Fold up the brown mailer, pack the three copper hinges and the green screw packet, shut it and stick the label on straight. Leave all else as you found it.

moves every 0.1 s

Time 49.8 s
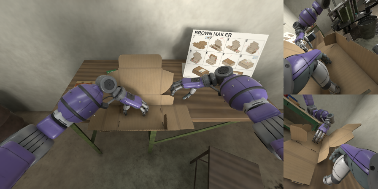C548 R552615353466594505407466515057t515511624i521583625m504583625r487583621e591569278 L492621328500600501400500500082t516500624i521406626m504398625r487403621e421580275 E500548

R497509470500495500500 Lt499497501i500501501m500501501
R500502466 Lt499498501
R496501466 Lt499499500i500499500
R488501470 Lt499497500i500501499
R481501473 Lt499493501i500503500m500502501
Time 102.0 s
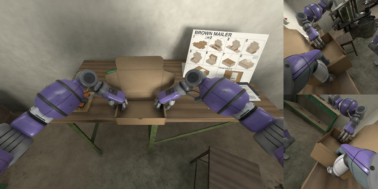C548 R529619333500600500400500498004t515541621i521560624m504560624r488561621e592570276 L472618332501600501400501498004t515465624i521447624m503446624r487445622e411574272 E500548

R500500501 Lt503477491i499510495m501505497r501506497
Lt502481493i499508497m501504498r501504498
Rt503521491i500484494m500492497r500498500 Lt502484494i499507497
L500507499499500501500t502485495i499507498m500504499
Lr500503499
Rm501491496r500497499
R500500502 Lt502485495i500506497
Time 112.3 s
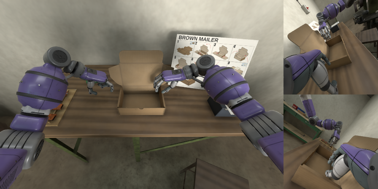C548 R524599348457590501410457502021t515529624i521565626m504564625r487565621e585570281 L451598343501600502406501465035t516486612i515416620m506457574r490460566e417579273 E500548

R497498501500502517500 L463502491501482500500t500496492i501509484
R499500500500502517500 L462503489501482499500t500497497i500500502e483509473
R501502500501502517500 L461505489500482499500t499500500i499497503
R502503500501502517500 L461505489500482499500t500500501i500502498
R503505500501502517500e493509496 L460505488500482500500t500496500i501509492m500500498r500499498
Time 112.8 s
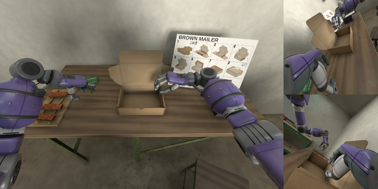C548 R523598349431572504428431504021t515529624i521565626m504564625r487565621e582577277 L431600337502600503423504436030t516484608i516421611m506457574r490460566e408582258 E500548

R503505499501501516500 L461505487500482500500t501491499i502511494m500500497r500500497
R502503500501501511500 L461504488501482500500t500501499i500498499m500500501r500500501
L460505488501481499500t500502499i500498499m500500502
R500500500 L461504488500482499500t499505500i499495500
L461505488500482500500t500502500i500498499e497504479
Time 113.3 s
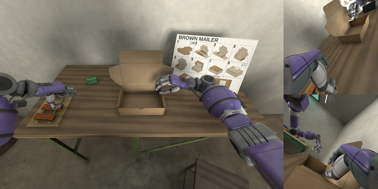C548 R523599349422563506438422504021t515529624i521565626m504564625r487565621e579579277 L410602331502600505448505415028t516483607i516423608m506457574r490460566e402584244 E500548

L461505488501482500500
L460505487501481500500
L460504488500481500500
L460504488500481500500
L462505488500482499500
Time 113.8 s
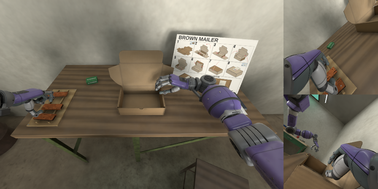C548 R523599349422563505437422505021t515529624i521565626m504564625r487565621e579579277 L389604324501600507480507402029t516484607i516422607m506457574r490460566e401585234 E500548

L463505488500483499500
L474503492500488500500
hold
L499500500500499501500
hold
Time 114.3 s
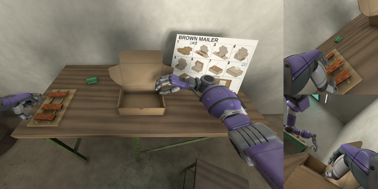C548 R523599349422563505437422505021t515529624i521565626m504564625r487565621e579579277 L380605322501600507494507400029t516484607i516422607m506457574r490460566e401586231 E500548

hold
hold
L500500500
R499500500
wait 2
L500499500
hold
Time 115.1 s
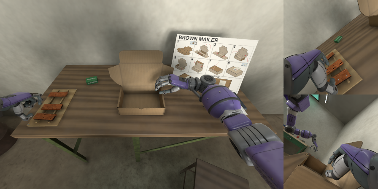C548 R523599349422563505437422505021t515529624i521565626m504564625r487565621e579579277 L380605322500600507494507400029t516484607i516422607m506457574r490460566e401586231 E500548

R500501500 L500505500
R500504500 L500519500
R500507500500499500500 L500530500e512511496
R500509500 L500532500
R500509501 L500528500
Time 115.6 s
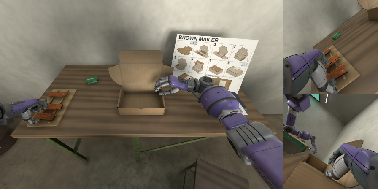C548 R523602349422563505438422504019t516531624i521565626m504564625r487565621e578579278 L380617322501600507494507400029t516484607i516422607m506457574r490460566e404589230 E500548

R500510500 L500521500
R499510500t499496501 L500513500t500494499i500504500
R499509500 L500507500t501489499i501510500
Rt498490503 Lt501488499i501512500
Rt498487503 L500501501t500501500i500501500
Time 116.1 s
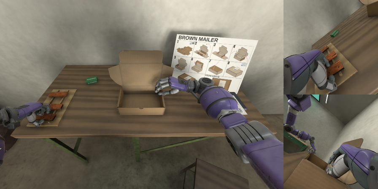C548 R523603349422563505437422504012t516538623i521565626m504564625r487565621e577579279 L380622322500600507494507400017t517476607i517430608m506457574r490460566e406590229 E500548

Rt498485503 Lt500500499i500501499m500500498r500500498
Rt498483503 Lt500499498i500501498m500500497r500500497
Rt498482503 Lt500496499i500503499m500500497
Rt497481503 Li501504499m500500497r500500497
Rt497480503 L500499501t501496499i501505499m500500497
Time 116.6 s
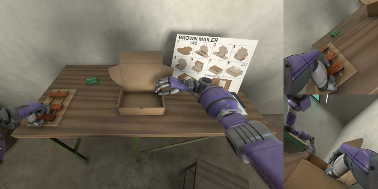C548 R523603349422563505437422504014t516536623i521565626m504564625r487565621e577579279 L380622322500600507494507400018t517476606i517430607m506456570r490460562e406590229 E500548

Rt497478502 L500495501t501495499i501506499m500500497r500500497
Rt497478502 L500487501t501494499i501506498m500500497r500499498
Rt497477502 L500475501t500493499i501507498r500499498
Rt497477502 L500471501t500492498i501507497m500499498r499499498
Rt497477502 L500481501i501508497m500499498
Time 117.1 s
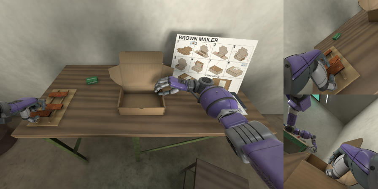C548 R523603349422563505437422503017t516533624i521565626m504564625r487565621e577579279 L380612322500600507494507400017t517475607i517431608m506456566r490459559e403588230 E500548

Rt496476502 Lr500499498
hold
Rt496475502
Rt496475501
Rt496475501
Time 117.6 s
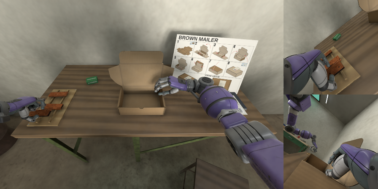C548 R523602349422563505437422503019t516531624i521565626m504564625r487565621e577579279 L380612322500600507494507400017t517475607i517431608m506455565r490458557e403588230 E500548

Rt496475501 L500500502
Rt496474501
L501500502
hold
Rt495474501
L502499502
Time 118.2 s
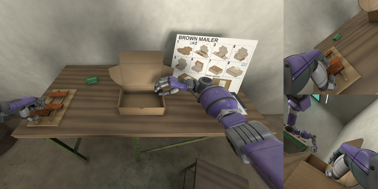C548 R523602349422563505437422503019t516530624i521565626m504564625r487565621e577579279 L380612322500600507494507400017t517475607i517431608m506455565r490458557e403588230 E500548

R496503500t495473501 L517496505
R490495500 L537491509
R490486500 L548488512e514510508
R494480500t497486499 L551488512
R502482499498504498500t500502500 L550488512
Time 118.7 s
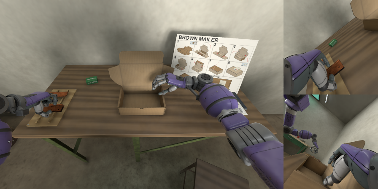C548 R519597349423563505437423504044t511505625i521565626m504564625r487565621e578579277 L398607326500600507494507400017t517475607i517431608m506455565r490458557e408591233 E500548

R510490497495510493500t503519500 L551488511
R514497496493513490500t503521500 L550488511
R515499496493513490500t503516499 L552488511
R514499496493513490500e528493482 L551488511e520506524
R514499496493513490500e528489484 L550488511e522505526
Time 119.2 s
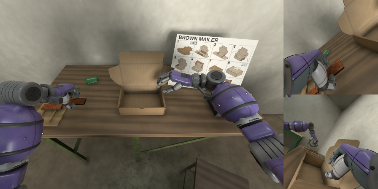C548 R526594347436576512428436527022t515527625i521565626m504564625r487565621e592579267 L425601332500600507494507400017t517475607i517431608m506455565r490458557e416594243 E500548

R514499497493513490500 L550489511e523503526
R514500497493513490500t500501500 L550490511499501500500
R514499497493513490500 L550492511
R514499497493514490500 L551493511
R514499497493514490500 L553494510500500499500
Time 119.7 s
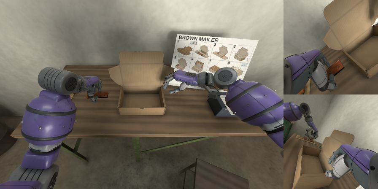C548 R534594346455588515427455552021t515529625i521565626m504564625r487565621e604571262 L452596338500600506494506400017t517475607i517430608m506455565r490458557e428595256 E500548

R513499497493513490500 L553496510
R512498498493513489500 L553497510e523494522
R510499498493513489500 L552498510500500500500e516490524
R511497498493514490500 L548499511499498500500e510485526
R513497497492514490500 L546501512499496500500e508481528
